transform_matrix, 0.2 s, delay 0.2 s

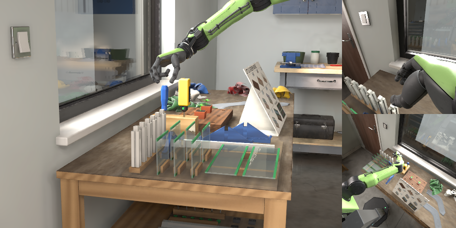R 387 -718 251, 57 22 -79, 45 -89 8, 33, tips 15 23 124, 24 71 125, 6 71 125, -10 40 66. Base. Camera 1819 107 451, -86 -48 -19, -49 87 0
matrix: 0.684 0.451 0.573 0.387 0.402 -0.889 0.220 -0.718 0.608 0.080 -0.790 0.251; gripper: 0.033; thumb: 0.015 0.023 0.124; index: 0.024 0.071 0.125; middle: 0.006 0.071 0.125; ring: -0.010 0.040 0.066
base: 0.000 0.000 0.000

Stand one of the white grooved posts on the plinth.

matrix: 0.662 0.273 0.698 0.409 0.196 -0.962 0.190 -0.717 0.724 0.011 -0.690 0.256; gripper: 0.034; index: 0.024 0.070 0.125
